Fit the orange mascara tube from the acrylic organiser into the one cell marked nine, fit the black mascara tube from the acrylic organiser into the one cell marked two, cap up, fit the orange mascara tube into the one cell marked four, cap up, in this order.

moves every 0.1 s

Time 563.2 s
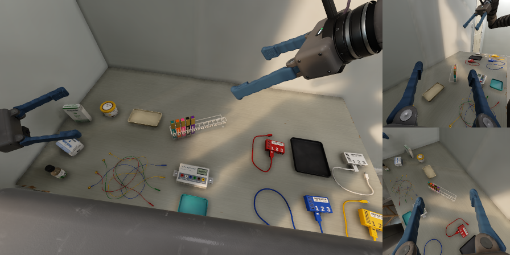C556 R532560333456573552560481578124e632555287 L415586326588507548544527415124e390626232

L500500500500500500460
L504502501499500501460
L512504504497500503460
L524509507495501507500
L536513511492501510500
L547517514490501513460
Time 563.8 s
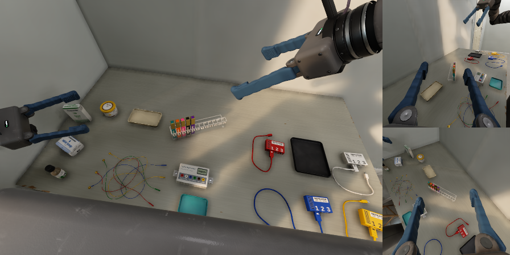C556 R532560333456573552560481578124e632555287 L421588328587515547542525413085e389625232

L555519517488501515460e488496521
L560521518487501517460e485494530
L561522519487501517460e481491540
L561523518487501518481e479487548
L561524518487501517500e480484558
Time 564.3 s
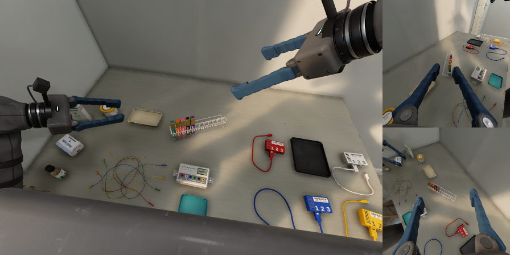C556 R532560333456573552560481578124e632555287 L445597335582542540535518408036e383622245

L560525518486501517500e484482568
L560526518486501517500e491480576
L558528518486501518500e501480581
L557530517487501518500e513481583
L553531516488501517500e522484576
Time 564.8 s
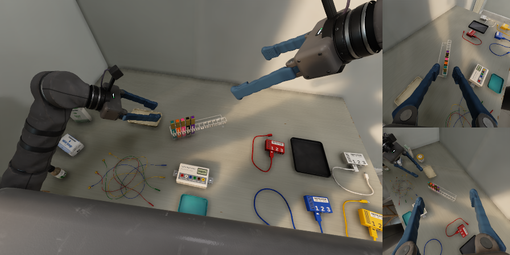C556 R532560333456573552560481578124e632555287 L470608342569567527530507405036e380615275

L547532514489501516500e529487566
L537529511491501512500
L527523508494501508500
L517515505
L508508503
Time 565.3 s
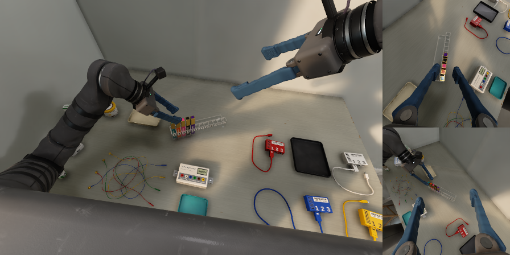C556 R532560333456573552560481578124e632555287 L484619347558580517528500404036e390612294

hold
L501501500
hold
hold
L499506502
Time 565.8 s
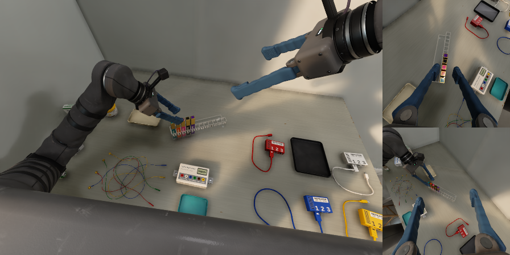C556 R532560333456573552560481578124e632555287 L485620347558580517528500404036e391612295

L498512503
L498519504
L498522503
L499522502
L500518500
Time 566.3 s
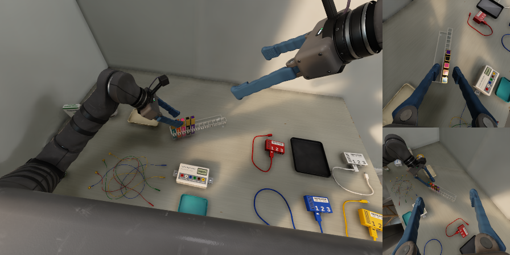C556 R532560333456573552560481578124e632555287 L485627348558580517528500404036e390615291

L500512500
hold
hold
L500501500500500500476
hold
hold
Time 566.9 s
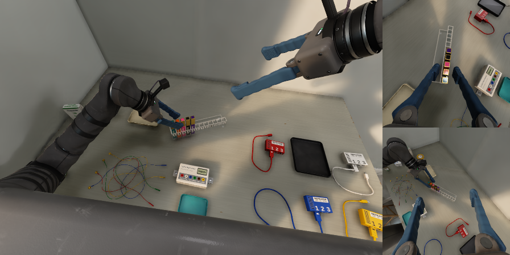C556 R532560333456573552560481578124e632555287 L485630348558580517528500404036e390616289

hold
hold
hold
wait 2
L500492500e502499504
L500483500e502496509
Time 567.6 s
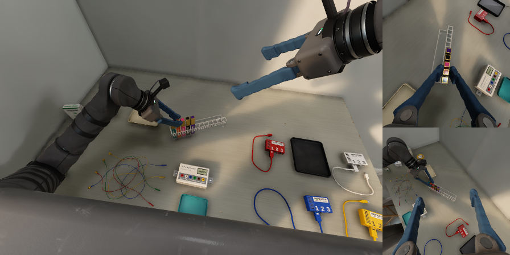C556 R532560333456573552560481578124e632555287 L485629348558580517528500404015e390616289

L500471500e501490516
L500463500e500485521
L500454500e500480527
L500448500e502476531
L500445500e503473533
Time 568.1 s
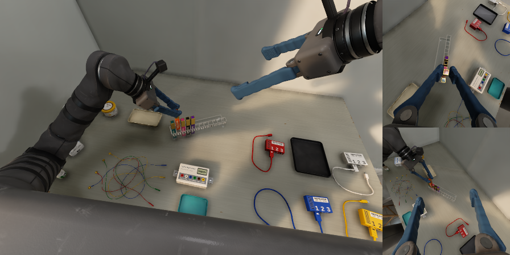C556 R532560333456573552560481578124e632555287 L485612348558580517528500404015e391610298

L500446500e504472533
L501454500499499500500e505475528
L504464502e507480524
L515475504e515486523
L528483508500500500500e521485526
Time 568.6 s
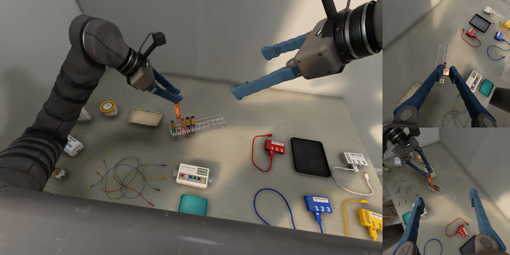C556 R532560333456573552560481578124e632555287 L487595349557580517529500404015e393600310

L543490512e528483530
L554495516e532480532
L560502518501499499500e535481530
L562510519e536486525
L555524516e529494516
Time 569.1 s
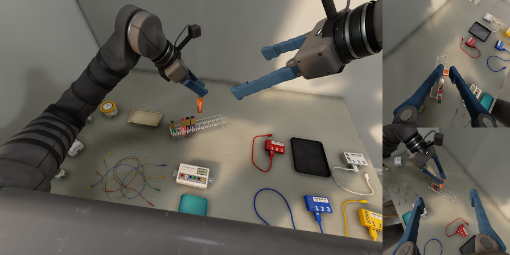C556 R532560333456573552560481578124e632555287 L509595356557580517529500404015e406592323

L545538513501499499500e523506505
L531548509e514518494
L518550505e508526487
L509543502
L503532501
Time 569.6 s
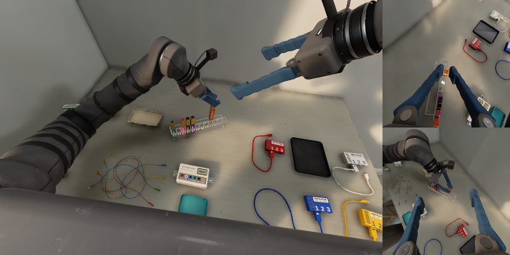C556 R532560333456573552560481578124e632555287 L520613359557580518530500405015e413598322

L501518500
L500509500
hold
hold
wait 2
L500503500
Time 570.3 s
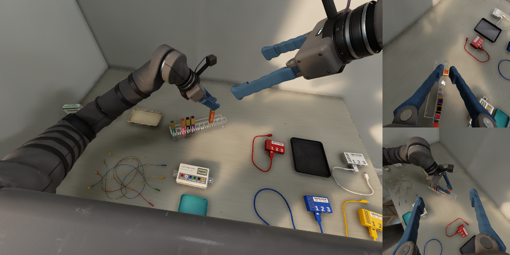C556 R532560333456573552560481578124e632555287 L520616359557580518530500405015e412600320

L500505500
L500507500
L500507500
L500507500
L500507500
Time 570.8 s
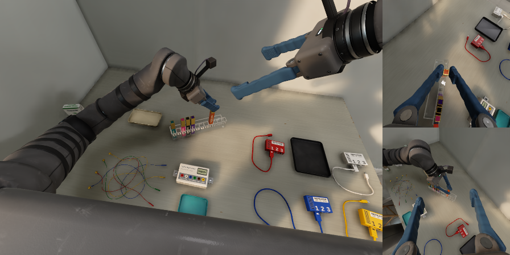C556 R532560333456573552560481578124e632555287 L520619359557580518530500405015e412602319

L500507500
L500507500
L500507500
L499507500
L499507500
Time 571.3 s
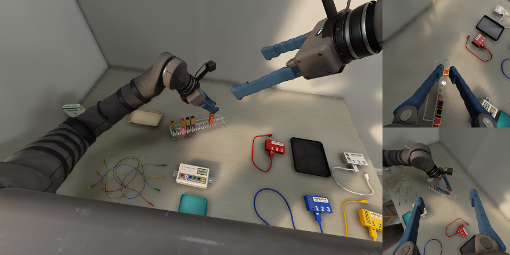C556 R532560333456573552560481578124e632555287 L520622359557580518530500405015e412603318

L500507500
L500507500
L500507500
L500507500
L500507500
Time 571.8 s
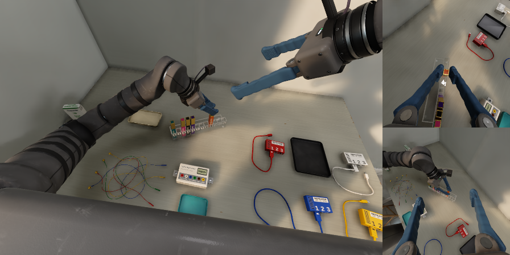C556 R532560333456573552560481578124e632555287 L520625359557580518530500405015e411604316

L500507500
L500507500
L500507500
L500507500
L500507500
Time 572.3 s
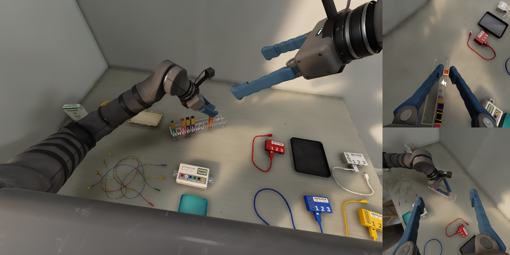C556 R532560333456573552560481578124e632555287 L520627359557580518530500405015e411606315

L500507500
L500506500500499500521
L500504500
hold
hold
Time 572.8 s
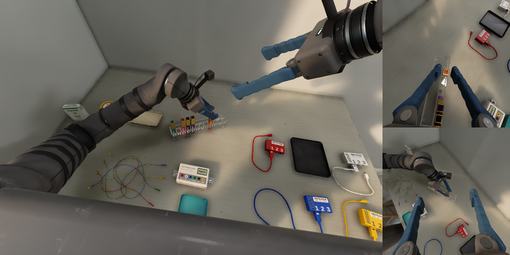C556 R532560333456573552560481578124e632555287 L520630359557580519531500405036e411607314

hold
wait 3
L500492500
L499483500
L493474498e496489507
L484471495500501500500e488488505
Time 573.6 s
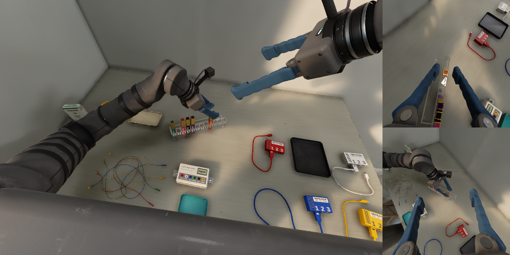C556 R532560333456573552560481578124e632555287 L519625359557580519531500405036e411605316

L468477491e473491495
L455486487500502500500
L447495485
L448501484499502500500
L458504487499502500500
